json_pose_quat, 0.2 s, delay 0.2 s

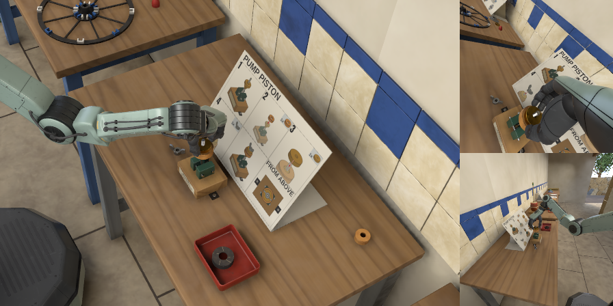R 607 -409 164, 0 0 -100, 87 49 0, 44, tips 20 24 149, 31 87 150, 8 87 150, -13 51 67. Base. Camera 34 -1309 1469, 37 50 -78, 84 -54 5
{"arm": {"position": [0.607, -0.409, 0.164], "rotation": [0.000, 0.505, 0.863, -0.001], "gripper": 0.044, "thumb": [0.020, 0.024, 0.149], "index": [0.031, 0.087, 0.150], "middle": [0.008, 0.087, 0.150], "ring": [-0.013, 0.051, 0.067]}, "base": [0.000, 0.000, 0.000]}

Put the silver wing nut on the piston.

{"arm": {"position": [0.608, -0.409, 0.187], "gripper": 0.054, "thumb": [0.020, 0.020, 0.149], "index": [0.031, 0.093, 0.150], "middle": [0.008, 0.092, 0.150], "ring": [-0.013, 0.049, 0.077]}}
